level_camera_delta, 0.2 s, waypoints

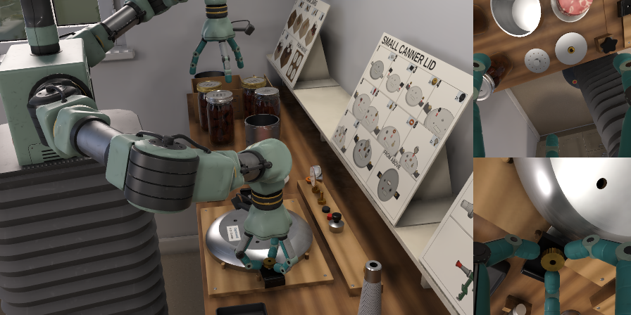R 33 639 828, 0 100 0, 97 0 22, 31, tips 0 -24 133, 21 12 132, -20 12 132. L -65 374 1376, 0 100 0, 29 0 -96, 142, tips 0 82 147, 71 -41 147, -71 -41 147. Base. Camera 673, -2 43 90, 100 5 0

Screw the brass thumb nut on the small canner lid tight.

R500500500500501500491t500505500i496498500m504498500 L500500500 B500500500
